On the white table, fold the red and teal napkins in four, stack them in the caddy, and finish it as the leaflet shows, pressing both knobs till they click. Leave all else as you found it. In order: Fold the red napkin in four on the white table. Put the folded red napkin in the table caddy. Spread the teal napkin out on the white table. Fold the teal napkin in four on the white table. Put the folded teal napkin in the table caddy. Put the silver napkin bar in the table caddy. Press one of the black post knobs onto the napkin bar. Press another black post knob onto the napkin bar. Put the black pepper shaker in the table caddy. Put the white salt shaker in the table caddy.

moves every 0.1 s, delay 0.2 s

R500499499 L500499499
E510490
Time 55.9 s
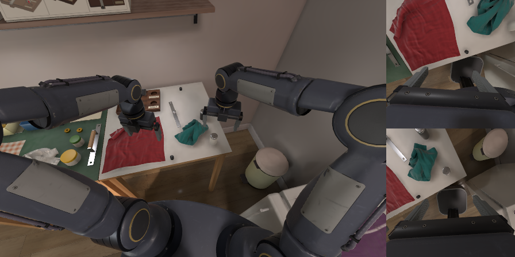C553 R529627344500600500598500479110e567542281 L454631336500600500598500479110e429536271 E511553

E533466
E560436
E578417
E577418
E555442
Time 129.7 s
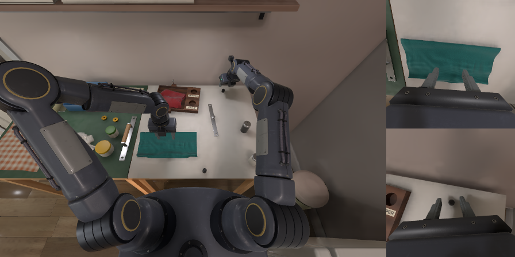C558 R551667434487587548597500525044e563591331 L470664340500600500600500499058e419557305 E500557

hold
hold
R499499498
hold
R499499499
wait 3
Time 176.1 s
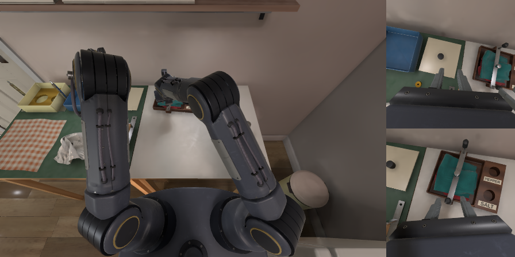C558 R475654391488587548597499526069e515561306 L413636400497587549600499508032e457554311 E500557

R555500485
R556502484
R555502484
R554502484
R554502485
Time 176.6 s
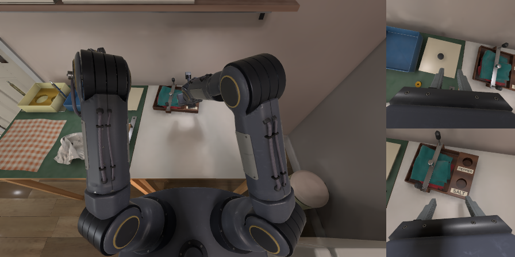C558 R501654383488586549597500525072e532550302 L413636400497587549600499508032e457554311 E500557

R555502484
R553502485
R553502485
R554503484
R555502484
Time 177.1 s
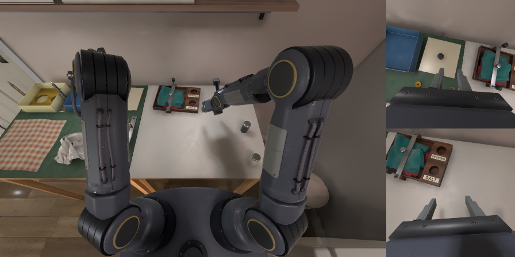C558 R530656375488587549597500525072e553544299 L413636400497587549600499508032e457554311 E500557

R553502485
R554502485
R553502485
R547502486
R537504489
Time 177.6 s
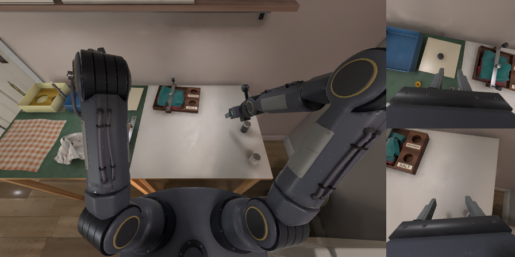C558 R559657367488587549597499526072e578544291 L413636400497587549600499508032e456554311 E500557

R521507493
R508509497
R502506499
R500502499
hold
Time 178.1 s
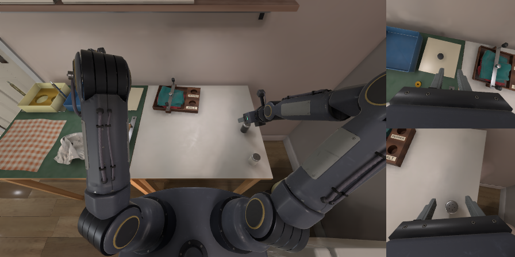C558 R570661364488587548597499526072e587547289 L413636400497587549600499508032e456554312 E500557

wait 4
R499500500
hold
hold
hold
R500505498
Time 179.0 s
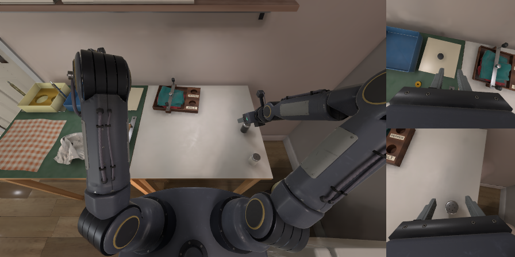C558 R569661364488587548597500525072e587547289 L413636400497587549600499508032e456554312 E500557

R501512498
R501521498
R500526499
R499522499
R500514499
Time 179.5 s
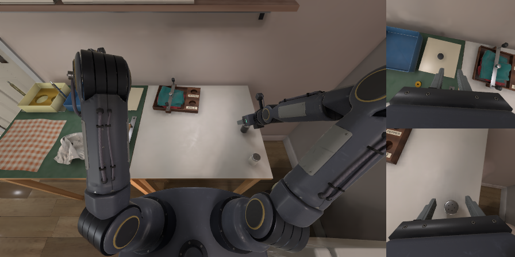C558 R570669363488587548597500525072e586551296 L413636400497587549600499508032e456554312 E500557

R500506499
hold
R500499499
R500499499500500500460
R500499499500500500460
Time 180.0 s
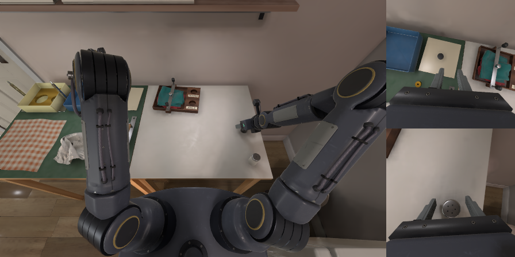C558 R570673363488587548597500525072e586553299 L413636400497587549600499508032e456554311 E500557

R500499499500500500460
hold
R500499499500500500460
R500499499500500500460
R500499499501500500462
hold
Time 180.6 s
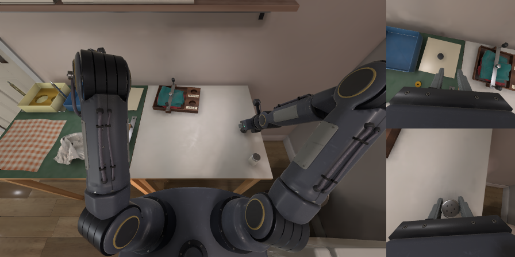C558 R570673363488587548597500525038e586553299 L413636400497587549600499508032e456554311 E500557

R499499499500500500500
hold
hold
hold
R500493499
R500485500
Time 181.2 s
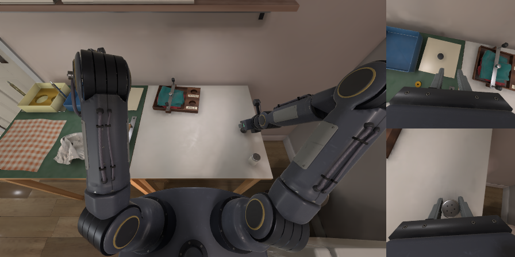C558 R569673363488587549597500525038e586553299 L413636400497587549600499508032e456554311 E500557

R496478503
R491476508
R479481520
R469489530
R463495536
